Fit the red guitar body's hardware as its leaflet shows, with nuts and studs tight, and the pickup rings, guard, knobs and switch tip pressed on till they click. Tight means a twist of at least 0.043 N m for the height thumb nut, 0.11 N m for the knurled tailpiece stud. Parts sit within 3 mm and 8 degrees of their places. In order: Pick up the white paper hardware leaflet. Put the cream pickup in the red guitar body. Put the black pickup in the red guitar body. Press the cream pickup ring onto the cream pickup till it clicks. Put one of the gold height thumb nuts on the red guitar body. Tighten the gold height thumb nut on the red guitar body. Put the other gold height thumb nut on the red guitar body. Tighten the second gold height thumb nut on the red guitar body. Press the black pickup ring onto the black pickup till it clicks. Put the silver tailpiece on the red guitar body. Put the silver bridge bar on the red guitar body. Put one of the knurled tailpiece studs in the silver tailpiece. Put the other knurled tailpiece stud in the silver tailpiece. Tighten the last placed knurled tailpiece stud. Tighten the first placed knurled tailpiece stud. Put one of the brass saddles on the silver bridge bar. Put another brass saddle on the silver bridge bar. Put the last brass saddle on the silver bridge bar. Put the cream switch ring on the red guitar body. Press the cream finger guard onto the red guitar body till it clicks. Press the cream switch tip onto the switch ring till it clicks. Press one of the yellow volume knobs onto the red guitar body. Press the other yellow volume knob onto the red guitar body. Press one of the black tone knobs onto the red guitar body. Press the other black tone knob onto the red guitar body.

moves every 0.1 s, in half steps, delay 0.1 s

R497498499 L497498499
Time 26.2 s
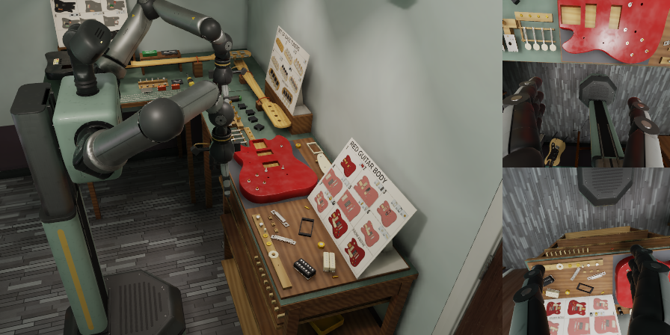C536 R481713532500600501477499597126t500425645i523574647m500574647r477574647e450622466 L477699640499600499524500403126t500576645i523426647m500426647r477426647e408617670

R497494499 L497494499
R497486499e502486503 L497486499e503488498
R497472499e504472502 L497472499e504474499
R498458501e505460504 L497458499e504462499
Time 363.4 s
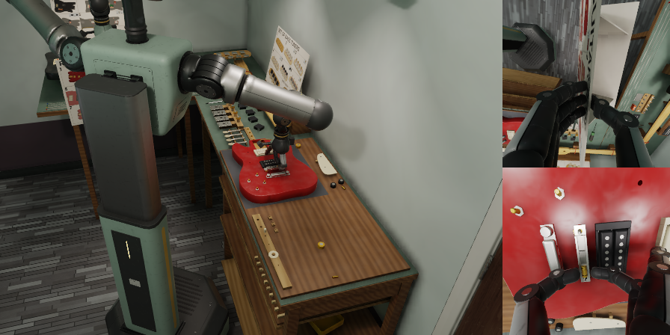C536 R534764620499600501474499597016t500482629i523596635m500515630r477597634e554666553 L351681702497600506459493591000t500509644i523494646m500494646r477494645e299601649

Rt500500501i500505495r500502498
Rr500504496
R499496498t500501500r500503497
R499490498
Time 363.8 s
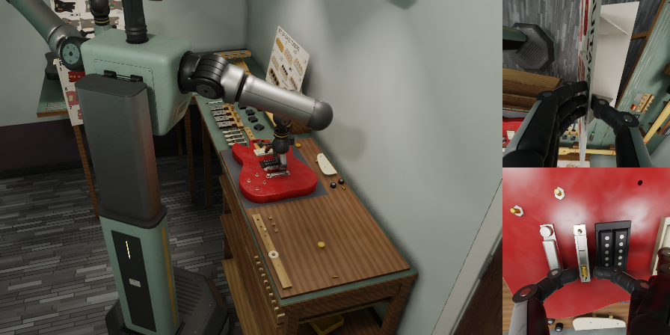C536 R534764620499600501474499597020t500480629i523601630m500517631r477600631e554666553 L351681702497600506459493591000t500509644i523494646m500494646r477494645e299601649

R501478497
R501468497
R506470472
R517484427500502500500
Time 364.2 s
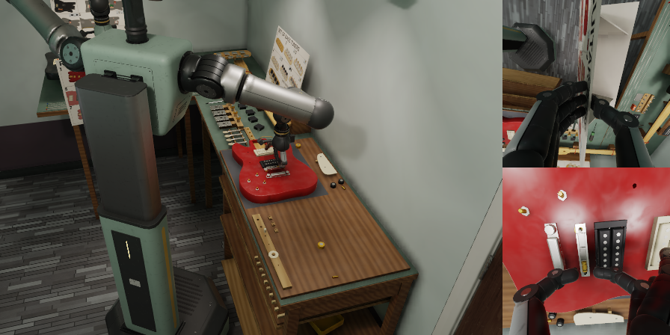C536 R534760620499600501474499597019t500481629i523602629m500517631r477600632e555664553 L351681702497600506459493591000t500509644i523494646m500494646r477494645e299601649

R526498394500504500500
R529506380
R528508379500502500500
R531508379500504500500
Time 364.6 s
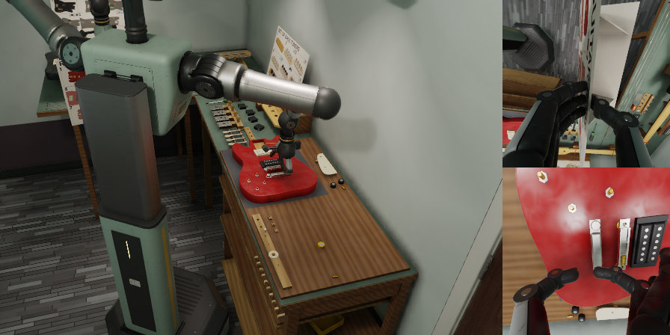C536 R540758601499600501476499597019t500481629i523602629m500517631r477600632e556646539 L351681702497600506459493591000t500509644i523494646m500494646r477494645e298601649

R530508382501504502500
R530508382501504502500e481420474
R529508380501504502500
R530508378500504500500
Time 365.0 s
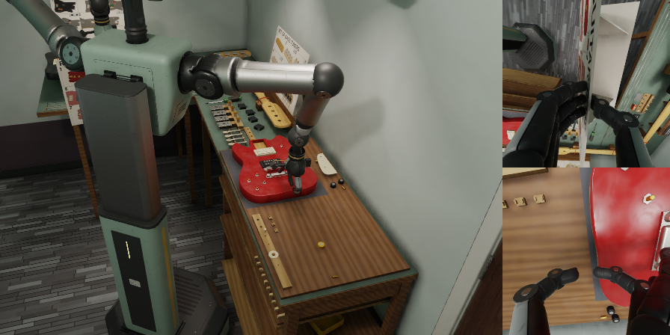C536 R547760575500600501478499598019t500481629i523602629m500517631r477600632e553625532 L351681702497600506459493591000t500509644i523494646m500494646r477494645e299601649

R533508378500504500500
R530510382500504500500
R532510381500504500500
R533510378502504499500
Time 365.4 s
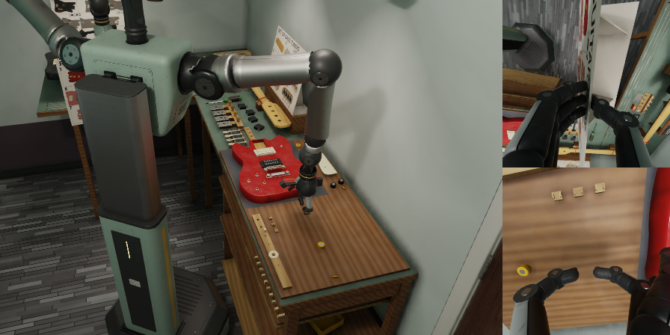C536 R554762549499600501481499598019t500481629i523602629m500517631r477600632e550616530 L351681702497600506459493591000t500509644i523494646m500494646r477494645e299601649

R532510377502504499500
R530510378500504500500
R530510382500504500500
R530510382500504500500
